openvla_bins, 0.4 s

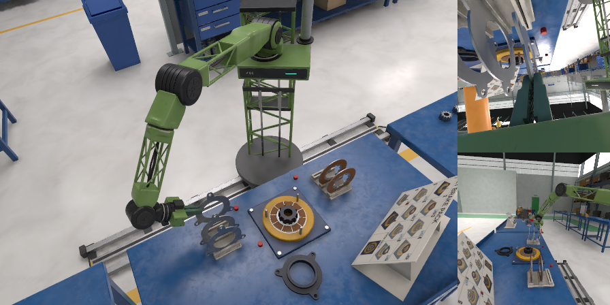R -102 222 1245, 84 5 54, -41 -58 70, 4. Base. Camera 1212, -10 -67 -74

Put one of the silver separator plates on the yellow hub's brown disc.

172 83 121 88 143 149 0 128 128 128
